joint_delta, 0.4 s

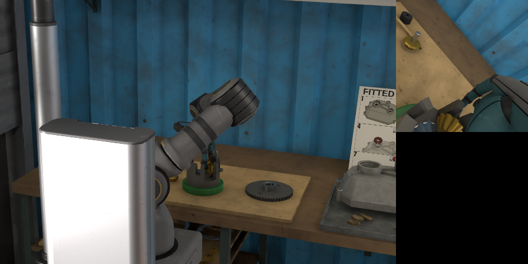R joints 63 50 78 111 97 -41 -129, 538 4 81, -2 -1 -100, 100 5 -3, 32, tips 13 8 104, 13 69 105, 6 37 55. Torso joints 534. Base. Camera -1179 -529 760, 90 30 -31, 32 -95 2

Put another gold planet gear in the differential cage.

R512492526492529483476501t500500500i500501500m500500507 B500500500
